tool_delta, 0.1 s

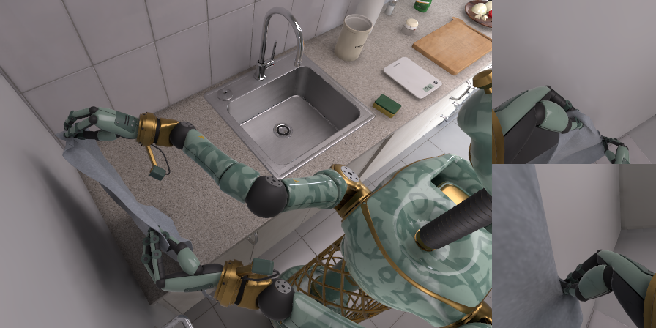R -291 457 334, -96 27 -10, -27 -96 -3, 0, tips 12 32 105, 18 39 104, 3 39 105. L -110 442 145, -58 -18 79, 81 -8 58, 0, tips 10 -36 104, 18 -37 104, 4 -42 106. Camera 1867, 4 85 52, 100 -5 0

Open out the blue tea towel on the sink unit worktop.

R510522501485501500500t506538477i495476484m502487492 L524492500505497517500t508462476i495523485m501514492
